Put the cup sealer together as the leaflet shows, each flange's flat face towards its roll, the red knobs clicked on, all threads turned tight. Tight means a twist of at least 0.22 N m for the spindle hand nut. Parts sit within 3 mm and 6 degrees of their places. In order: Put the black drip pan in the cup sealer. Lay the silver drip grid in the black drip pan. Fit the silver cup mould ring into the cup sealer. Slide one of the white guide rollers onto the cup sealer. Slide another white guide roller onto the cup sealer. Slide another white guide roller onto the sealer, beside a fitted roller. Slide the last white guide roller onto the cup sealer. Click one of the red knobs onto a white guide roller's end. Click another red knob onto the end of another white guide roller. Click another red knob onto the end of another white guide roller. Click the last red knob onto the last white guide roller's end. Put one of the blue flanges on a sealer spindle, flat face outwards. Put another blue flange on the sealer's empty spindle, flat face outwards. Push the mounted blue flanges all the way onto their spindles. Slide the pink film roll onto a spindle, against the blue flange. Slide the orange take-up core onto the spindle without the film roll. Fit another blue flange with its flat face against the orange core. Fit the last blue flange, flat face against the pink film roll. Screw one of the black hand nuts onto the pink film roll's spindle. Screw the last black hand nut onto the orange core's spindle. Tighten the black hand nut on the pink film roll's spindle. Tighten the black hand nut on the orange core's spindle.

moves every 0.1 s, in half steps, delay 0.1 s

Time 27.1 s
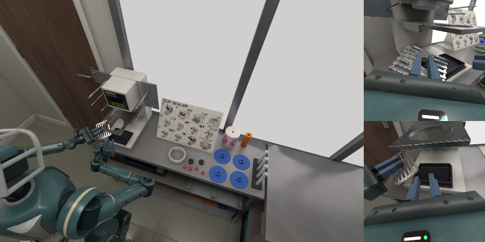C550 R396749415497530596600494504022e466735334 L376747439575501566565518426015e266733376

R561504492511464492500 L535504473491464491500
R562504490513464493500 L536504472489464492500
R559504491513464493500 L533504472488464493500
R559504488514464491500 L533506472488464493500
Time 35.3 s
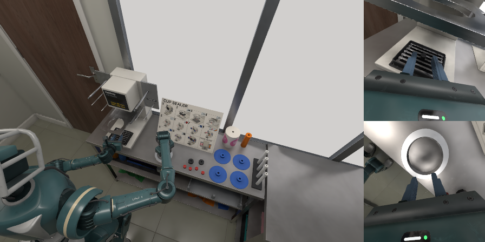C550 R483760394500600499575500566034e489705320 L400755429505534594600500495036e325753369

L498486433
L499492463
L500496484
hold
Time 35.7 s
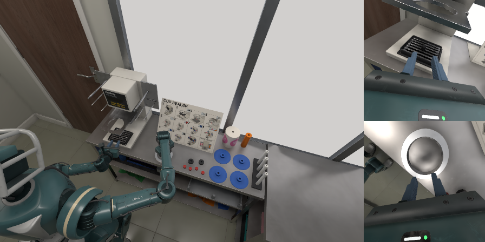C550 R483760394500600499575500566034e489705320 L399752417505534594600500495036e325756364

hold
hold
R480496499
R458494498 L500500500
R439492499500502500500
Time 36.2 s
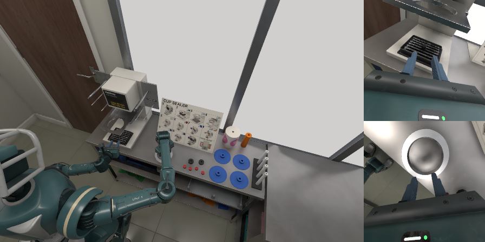C550 R482760394500600499575500566034e489705320 L399752416505534594600500495036e326756364

R433492498
R451494499
R478496499
hold
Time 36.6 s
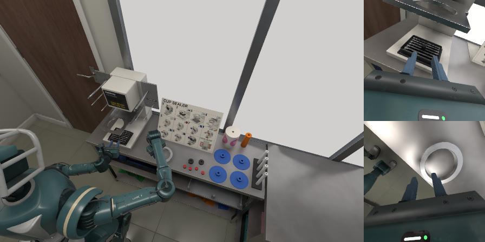C550 R470758394501600500575500566034e489706322 L399752416505534594600500495036e326756364

hold
hold
R500510500
R500524500e501500498
R500542500
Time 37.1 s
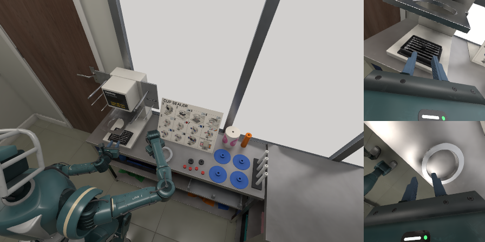C550 R469759394500600499575500566034e488706322 L399752416505534594600500495036e326756364

R503552499
R500548500
R500536500
R500518500
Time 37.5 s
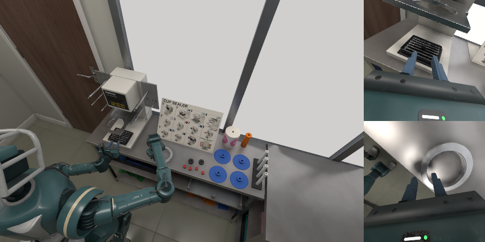C550 R469768393500600499575500566034e488708322 L399752416505534594600500495036e326756364

R500508500
hold
R500500500
hold
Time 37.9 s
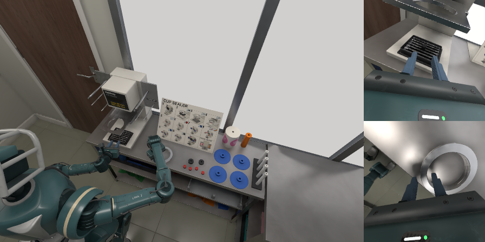C550 R469771393500600499575500566034e488709322 L399752416505534594600500495036e326756364

hold
R500500500499500502466
hold
hold
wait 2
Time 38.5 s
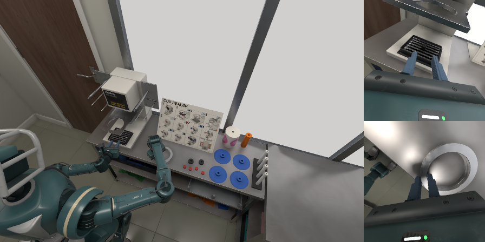C550 R470771393500600499575501566015e488709322 L399752416505534594600500495036e326756364

hold
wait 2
R500482500
R498462499
R488436501502498501500
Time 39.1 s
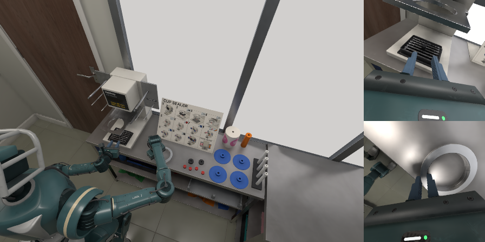C550 R469768393499600499575501566014e488708322 L399752416505534594600500495036e326756364

R472420496
R449416493500498504500
R428420491498498508500
R415426493498498508500
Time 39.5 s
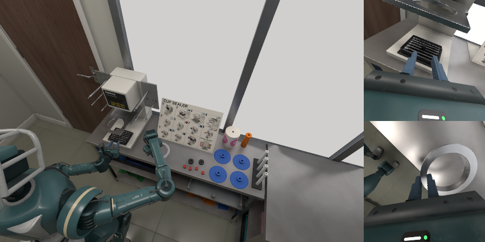C550 R464755393498600499575502567014e489704323 L399752416505534594600500495036e326756364

R412428496499498506500
R410432502499498506500
R409436508499498506500
R407442516e468464560
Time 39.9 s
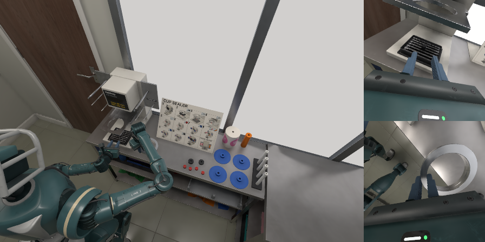C550 R445739392493600498573507568014e486701330 L399752416505534594600500495036e326756364

R405444524e460452567
R405448528500498500500e456440565
R404450530e443448567
R406448531e440446561
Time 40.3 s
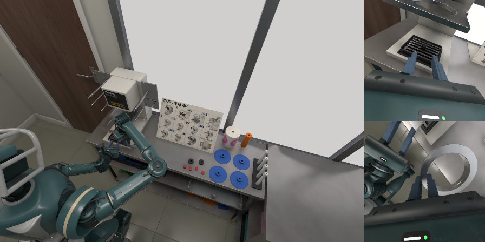C550 R425728397491600497573508568014e477692344 L399752416504534594600501495036e326756364

R408452532e432446559
R413462539501498498500e424454557
R421478550502500496500
R435500565503500495500
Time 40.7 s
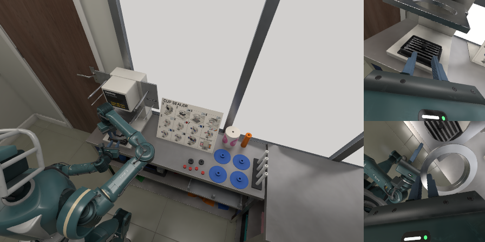C550 R406718404492600497572508569014e463681356 L399752416505534594600500495036e326756364

R448516576504502493500
R460528578505502491500
R471528571505502491500
R483524552504500493500
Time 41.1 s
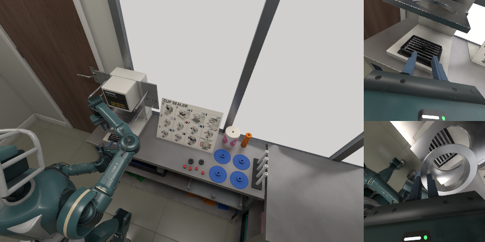C550 R394720419497600498573504568014e445679366 L399752416505534594600500495036e326756364

R491516534
hold
R500500504
R502498501501500498500
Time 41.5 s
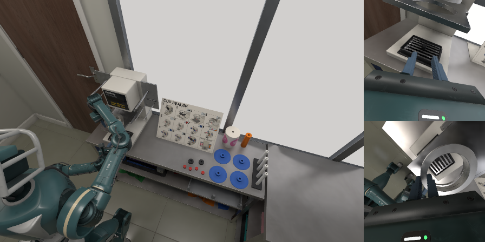C550 R391724427499600499573501568014e436680369 L399752416505534594600500495036e326756364

hold
R500500500
R500502500
R502506501
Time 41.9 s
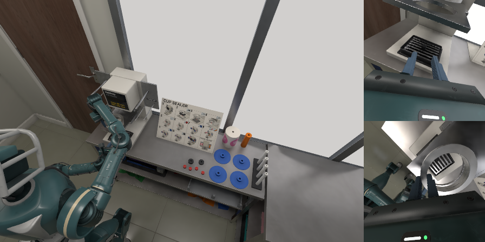C550 R391724427500600499573500568014e436680369 L399752416505534594600500495036e326756364

R502510501
R503512499
R503510499
R502508501
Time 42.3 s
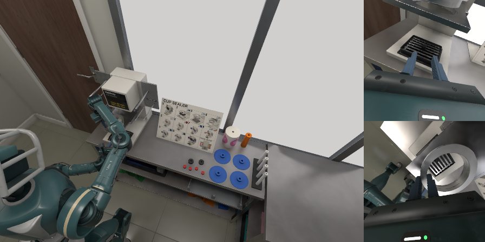C550 R391726427500600499573500568014e436681369 L399752416505534594600500495036e326756364

R500510500
R500514500
R500512500
hold
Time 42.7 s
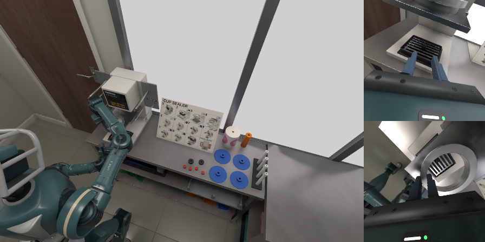C550 R391728427500600499573500568014e437682369 L399752416505534594600500495036e326756364

hold
hold
R500502500
R500506500
R500508500
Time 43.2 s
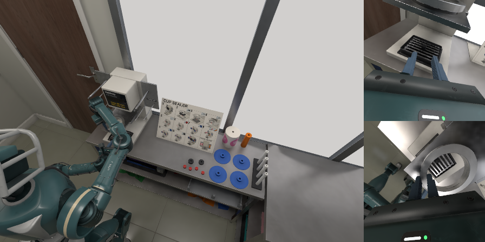C550 R391730427500600499573500568014e437683369 L399752416505534594600500495036e326756364

R500508500
hold
hold
R500502500500500500520 L488494501500504500500
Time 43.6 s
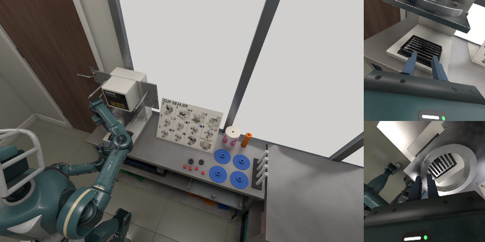C550 R391731427500600499573500568014e437683369 L399752416505534594600500495036e326756364

L474484502499508502500
R500502500 L452468501499516502500e436498522
L432456504501522503500
L417448507499522506500
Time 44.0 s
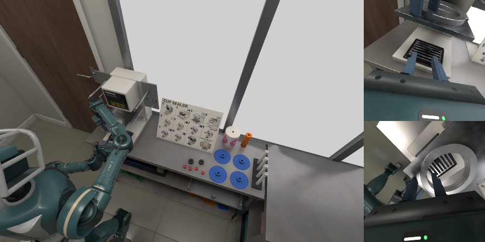C550 R392731427500600499573500568034e437684369 L392747416513534593599501486036e318756366

L412448512495518509500
L411446522491510509500
R500496500 L415448536488504509503
R501476498 L426452553485496508500
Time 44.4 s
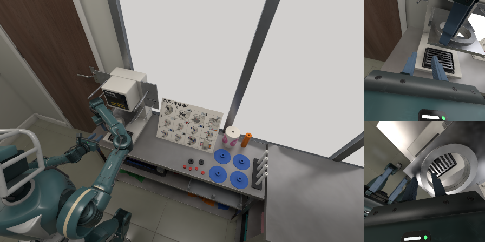C550 R391731427500600499573500568034e437684369 L373736420521539590597506475036e299753372

R498456492 L437456571484488505500
R488448464 L445460582481480501500
R479452434 L450464584481478497500
R476462426 L455466583481474492500
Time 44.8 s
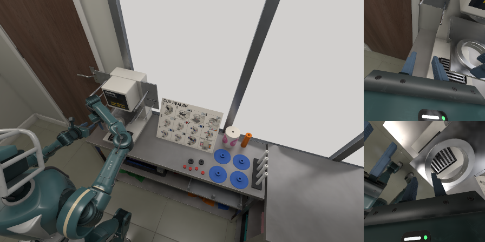C550 R390722422500600500573500568034e438680368 L360727435512551585598505483039e294745380

R480474437 L459468576481472490500
R488486459 L464472567482474488500
R494494481 L469476554485480490500
L478484536490486493500
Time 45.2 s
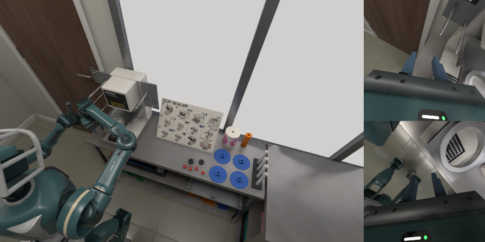C550 R386717411500600500573500568034e444677366 L352720451501562579600497502039e299738388

L488490523493490496500
R500500500 L493496512496494498500
hold
hold
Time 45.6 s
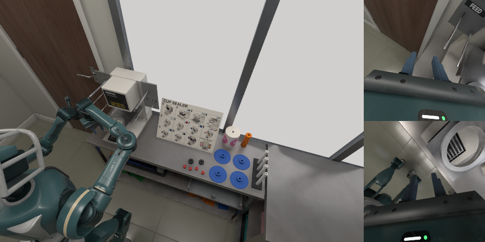C550 R386717410500600500573500568034e444677366 L349718455498565576599494508039e302735390

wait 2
B499498499
B498495497
B497490494
B495486492
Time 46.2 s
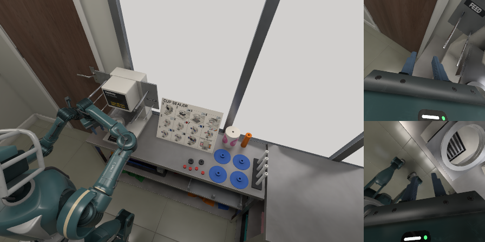C550 R387717410500600500573500568034e445677365 L350718454498565576600494508039e303735390

B493483489
B492480487
B491477485
B490473484
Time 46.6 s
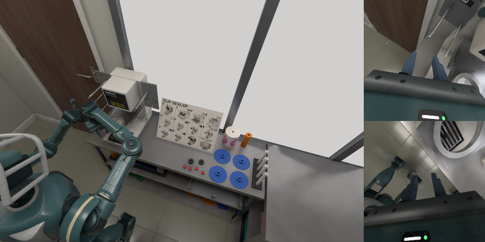C550 R396717404500600500575500566034e452677358 L361718450500565576600494505039e311735387

B489470482
B488468480
B487467479
B486464478
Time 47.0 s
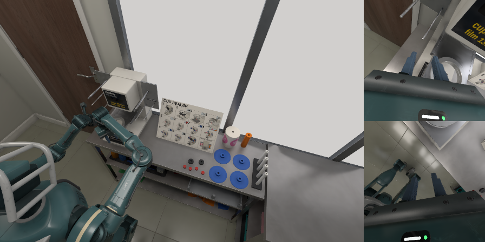C550 R412717394500600500579500562034e466677345 L379718441504565576600494499039e326735381

B485463477
B485462476
B485461475
B485460475
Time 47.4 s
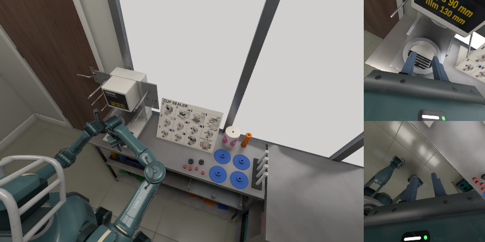C550 R432717380500600500583500556034e482677327 L402718429509565575600494493039e345735373

B485461476
B485462476
B485463477
B486464478
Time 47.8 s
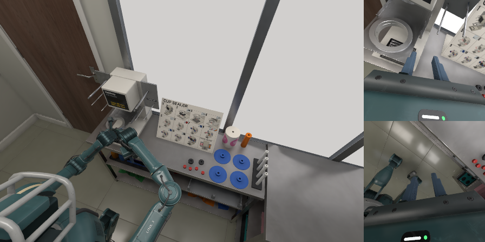C550 R451717363500600500587500550034e497677306 L425718414515565575599494485039e365735362

B487466479
B487467479
B488470481
B489472483
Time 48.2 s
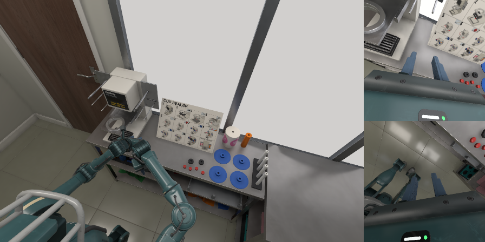C550 R467717347500600500590500544034e510677287 L445718400520565573598494479039e381735352

B491475485
B492478486
B493482489
B494486491
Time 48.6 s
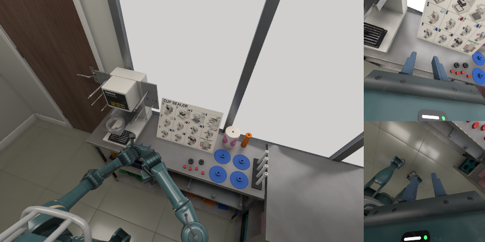C550 R479717334500600500592500540034e518677273 L459718388523565572597494475039e392735343

B496490493
B498493495
hold
L500500500 B504498498
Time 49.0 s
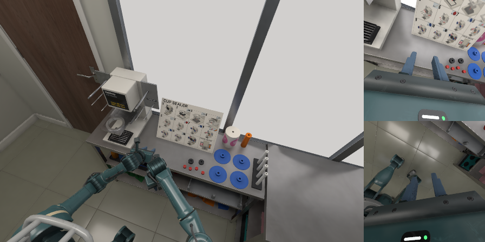C550 R484717328500600500593500538034e522677266 L465718383525565572596494472039e397735339

B511497495
B521494490
B530492485
B538489481
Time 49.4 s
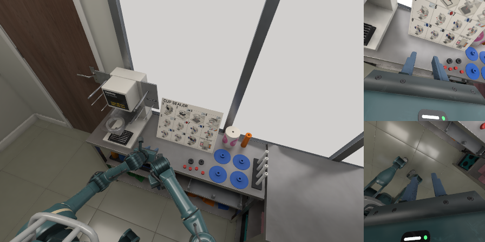C550 R488717330500600500593500537034e526677267 L470718385526565572595494471039e403735342

B545486478
B552484475
B557483472
B561481469
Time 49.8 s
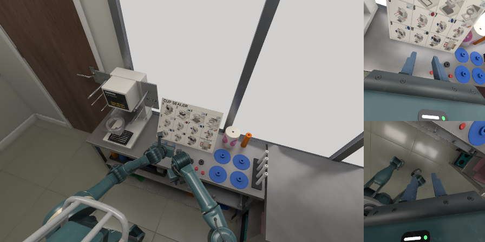C550 R510717336500600500595500531034e544677271 L496718392530565570593494465039e426735354

B565480467
B566480467
B568479467
B568479467
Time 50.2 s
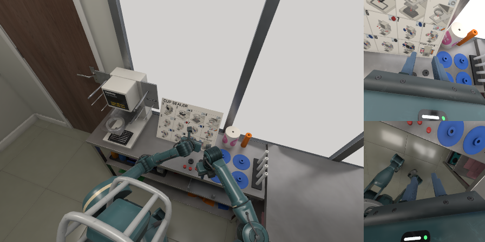C550 R544717343500600500598500521034e570677275 L534718400537565567590494456039e461735369

B566479467
B564480468
B560482470
B554484474
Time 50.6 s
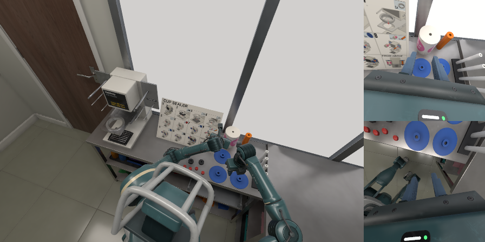C550 R579717347500600500599500512034e599677277 L575718405543565563585494448039e499735381

B547486477
B541488479
B533490483
B525493488
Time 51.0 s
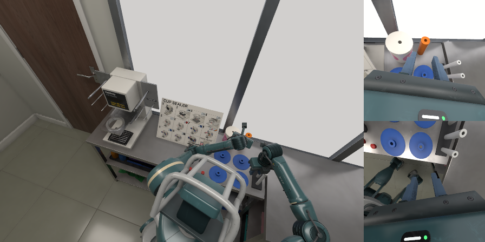C550 R607717348500600500600500504034e623677276 L608718405548565559581494441039e532735388

B517495492
hold
hold
hold
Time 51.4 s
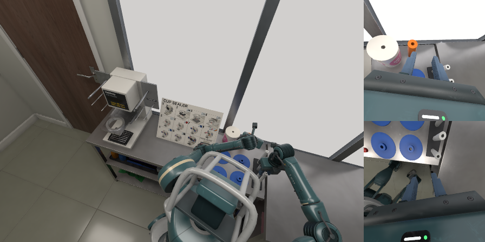C550 R614717347500600500600500502034e627677276 L616718405549565558579494440039e538735389

hold
hold
hold
hold
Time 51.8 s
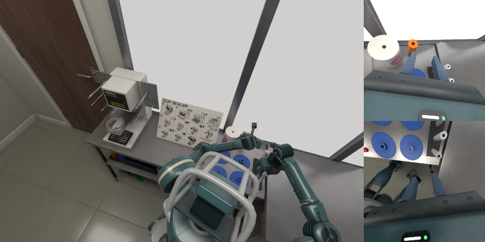C550 R614717347500600500600500502034e627677276 L616718405549565558579494440039e537735389

R512508507500496500500 L498496499497500501500
R525520516500490500500 L498492499494498503500
R545534526500482500500 L496486500489496508500
R555542532498476499500 L495480497484494509500e525466509
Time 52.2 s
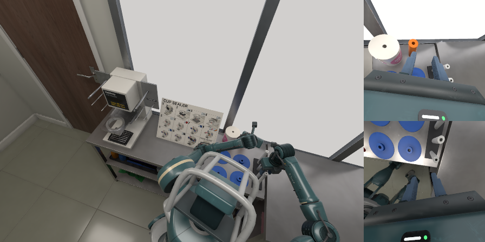C550 R617720350500600500600500507034e626678276 L615717405547568557580493441039e538734389

R545534526498482499500 L499472493481496510500e499412561
R524518515500488500500 L489476499480492512500e477382585
R513508509 L480480507479488514500e480400562
R507506504 L484478500474488515500e494412536
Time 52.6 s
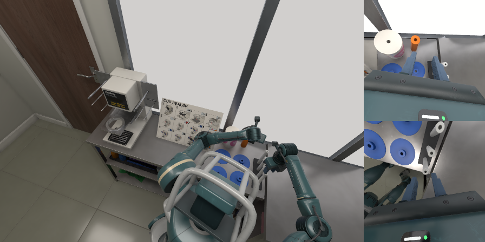C550 R625726354499600499598501519034e624681281 L614712405539578549584492446039e539718399

R504502502500498500500 L488476498470488518500e496410528
L486486497469488520500e497424519
L487502495467488519500e500448509
R500500500 L492520494467490519500e503464504
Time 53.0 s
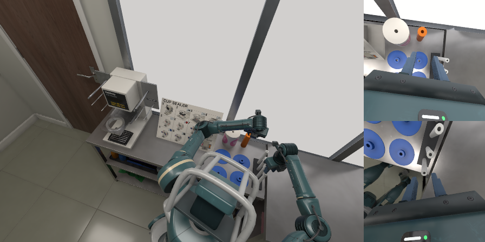C550 R626726355500600499598501520034e624681281 L611709404523591533589493456039e538700405

L493534492467490519500e498476504
L495540493470490518500e499484502
L495540493471490516500e503492499
L497534494476492515500e503490499
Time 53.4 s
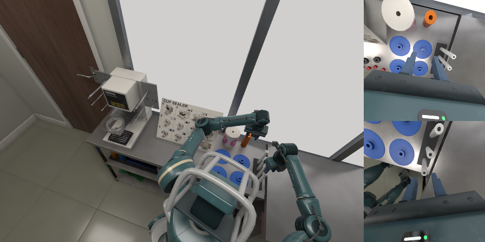C550 R626726355500600499598501520034e624681281 L609715403509599512593496464039e538694405

L498526495483494511500e503490499
L497516496487496507500e499488502
L498508499494496503500e499490502
L499504502497498501500
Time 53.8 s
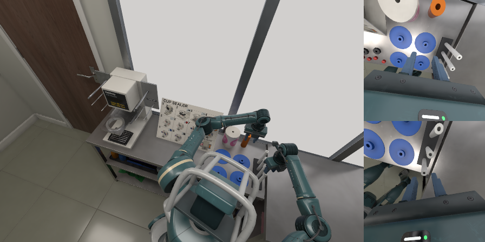C550 R626726355500600499598501520034e624681281 L609720401501600500595499469039e538692405

hold
hold
hold
R500508500
R500520500
